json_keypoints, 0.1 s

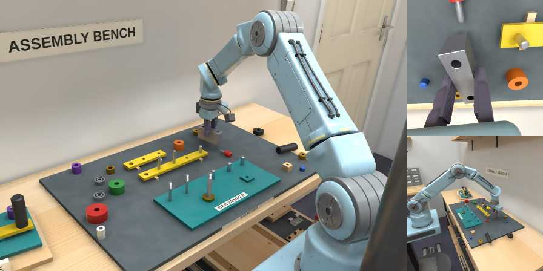R 638 -189 73, 1 1 -100, -17 99 0, 23. Base. Camera -161 614 622, 64 -63 -44, -68 -73 5
{"arm": {"points": [636.8, -190.2, 192.6, 641.5, -210.7, 72.5, 634.1, -168.3, 72.7]}, "base": [0.0, 0.0, 0.000]}

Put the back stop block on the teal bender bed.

{"arm": {"points": [624.0, -169.7, 208.6, 628.8, -185.0, 88.6, 620.2, -154.6, 88.5]}, "base": [0.0, 0.2, 0.000]}
